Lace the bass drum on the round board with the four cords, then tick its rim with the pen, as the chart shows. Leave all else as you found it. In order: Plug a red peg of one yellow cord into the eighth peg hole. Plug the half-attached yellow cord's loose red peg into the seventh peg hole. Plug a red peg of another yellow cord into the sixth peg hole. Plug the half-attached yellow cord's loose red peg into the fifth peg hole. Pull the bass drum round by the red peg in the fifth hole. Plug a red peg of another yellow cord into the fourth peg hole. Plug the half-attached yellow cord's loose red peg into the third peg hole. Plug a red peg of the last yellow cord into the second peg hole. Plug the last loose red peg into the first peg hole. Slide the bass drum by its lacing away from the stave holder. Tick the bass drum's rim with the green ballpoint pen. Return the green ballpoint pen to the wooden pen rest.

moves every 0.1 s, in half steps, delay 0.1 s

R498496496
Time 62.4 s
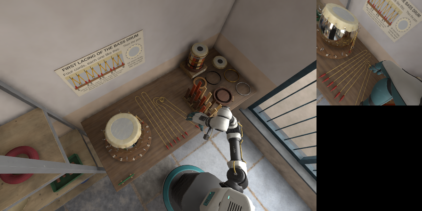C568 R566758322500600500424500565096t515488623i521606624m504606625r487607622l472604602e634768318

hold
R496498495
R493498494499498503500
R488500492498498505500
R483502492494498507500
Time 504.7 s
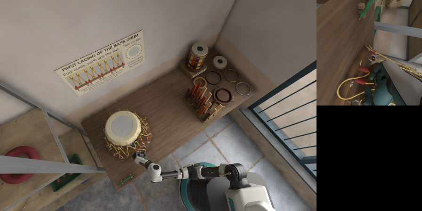C568 R470835289487550585401501485010t517529606i518565608m507543574r490541566l478539559e575830250

R502496504
hold
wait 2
R502496499t500505500i500495500
hold
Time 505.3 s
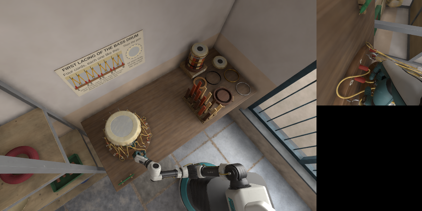C568 R469835290487550585401501485010t517529606i518565608m507543574r490541566l478539559e575830250

R499494498
R499494498501502502500i500495500
Rt500501500i501495500
Rt500501500i501495500
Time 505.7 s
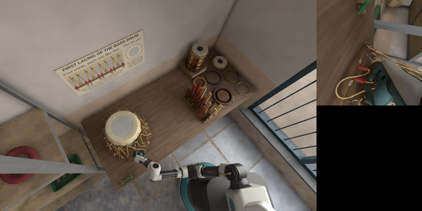C568 R469835290488550586401500486002t517534606i518559608m507543574r490541566l478539559e574829250

Rt500502500i501495500
Rt500503500i500495500
Rt500503500i500495500
R502500499t500503500i500495499
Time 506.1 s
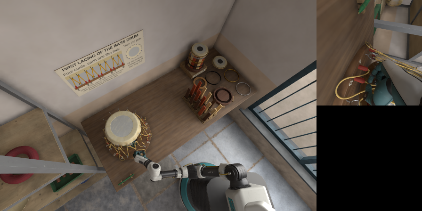C568 R469835290488550586401500486000t517537607i519553608m507543574r490541566l478539559e574829250

R502502499t500504500i501495499
R502506499t500505499i501496498
R504508498t500503499i500499499
R502512499t501508495i502492494m500500499r500500499l501500499
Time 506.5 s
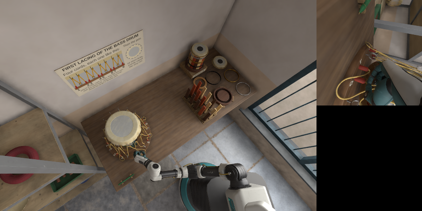C568 R469835290487550586401500486000t518538608i519551609m507543574r490541566l478539559e575829250

R502516499t502516490i503485489m500500497r500500497l501500498
R502518499t503522484i505480483l501500497
R504518498m500500497r500500497
R504522498t503521485m500500497r500500497l501500498
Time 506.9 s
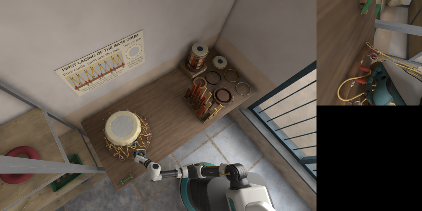C568 R469837290487550586401499486000t518539607i519551608m507543572r490541563l479539557e575830250

R504524498m500500497l501500498
R504526498m500500497r500500497l500500498
R504530498m500500497l500500498
R504534498m500500497r500501497l500500498
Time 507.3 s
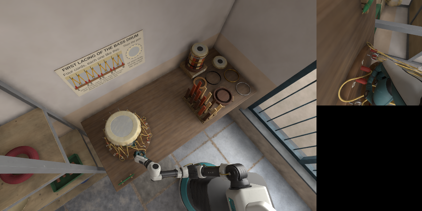C568 R469837291487549586401499486000t518539607i519551608m507544568r490540560l479540554e575830250

R504536498m500500497r500501497l500501498
R497500499500500500500m500500497l500501498
Rr500501498
Rm500501498l500501499
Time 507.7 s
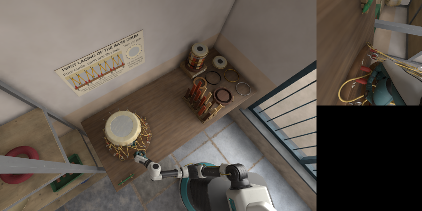C568 R468836291486549586401498486000t518539607i519550607m507544564r490541557l478540552e574830250

Rr500501499
Rr500501499l500501499
R504504498
hold
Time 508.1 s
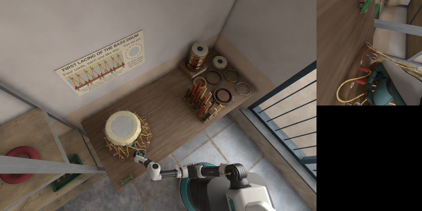C568 R468836290486549586401498485000t518539607i519550607m507545563r490542556l478542551e575830250

hold
hold
R502496499500500500500
hold
hold
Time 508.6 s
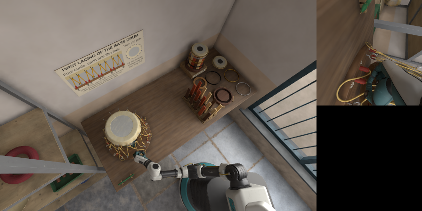C568 R468836291486549586401498485000t518539607i519550607m507545563r490543556l478542551e575830250

hold
hold
R502496499
hold
hold
hold
R502496499
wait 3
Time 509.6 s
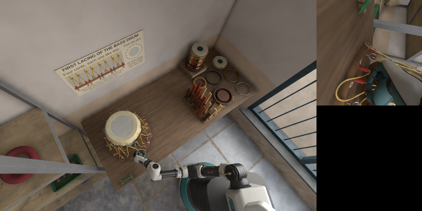C568 R468836291486549586401498485000t518539607i519550607m507545563r490543556l478542551e575830250

Ri505481485
R502504499t502514490i503488490m499500502r500499502l500499501
R502510499t500501497i500503497m499499504r500499504l501498505
Rt499490501i498514500m499499509r500498508l501497506
R502506499499500498500t500488502i498516501m500499506r500499505l501499505
Rt500488503i498515502
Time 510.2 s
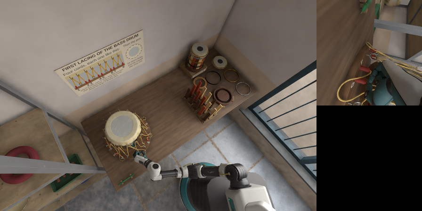C568 R469837291486549586401498485000t517535606i519558606m506543569r490541561l479539556e575830251

Rt500495500i499509501m500500502r500500502l500500502
Rt500499499m500500504
Rt500501499r500500502l500500502
Ri500498499r500500502
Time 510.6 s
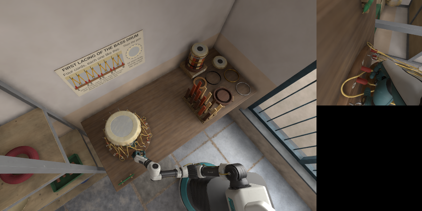C568 R468838291487549586401498485014t517527607i517569608m506543573r490540564l479539558e575830251

Rt500501499i500499499
R503494497t500505498i500495498m500500498r499500500l501500500
R501492493t500500499i500497500m500501500r500500501l500500501
R503488488t500501499i500497499m500500499r499500500l501500500
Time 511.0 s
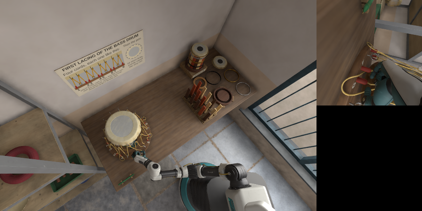C568 R468837290487549586401498485010t517530606i517567607m506543573r490540565l479539559e575830250

R505482481t500497501i500501501m500500501r500500501
R507466471t500502500i500497499m500500499r500500499l500500499
R507450462t500499501i500500501m500500501r500500501l500500501
R507438456
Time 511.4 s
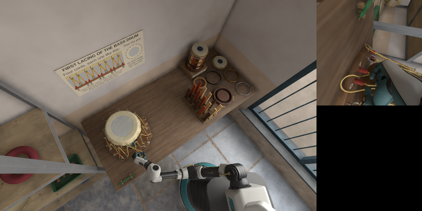C568 R469833286486549586401498485010t517530606i518565607m506543573r490540566l479539559e574829246

R509434455r500500501l500500501
R508444464
R506458473
R503478486
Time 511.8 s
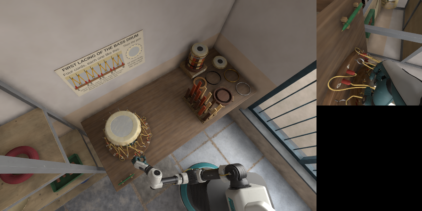C568 R470822278486549586401498485011t517529606i518566608m506543574r490540567l478539560e572827240

hold
hold
R505498496496504502500
R508498494491508504500
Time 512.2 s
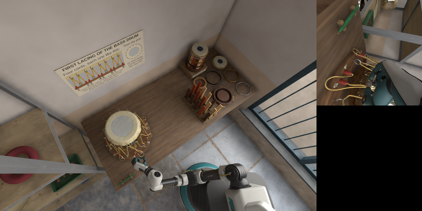C568 R470820277487550586401498486011t517529606i518566608m506543574r490540567l478539560e571827239

R510498489483514507500
R514498487478518510500
R515500485474520509500
R515500485474522509500
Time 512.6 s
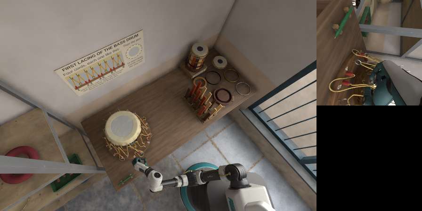C568 R473821275492559580400492496011t517529606i518566608m506543574r490540567l478539560e571826237

R515500485474522509500
R515500485475522508500
R515500485476520510500
R515500485476522510500
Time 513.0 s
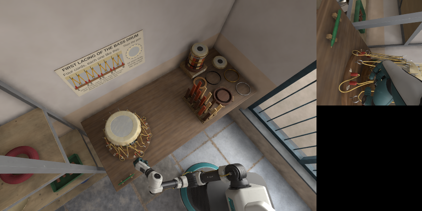C568 R476822272500573568402487514011t517529606i518566608m506543574r490540567l478539560e570825235

R515500485474522509500
R513500486475522508500
R512500488481516506500
R509498492487512506500
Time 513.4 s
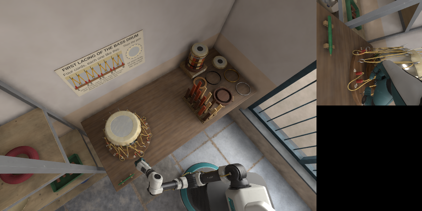C568 R478824268504584554406484531011t517529606i518566608m506543574r490540567l478539560e569824234

hold
R503496497498502501500
hold
hold
hold
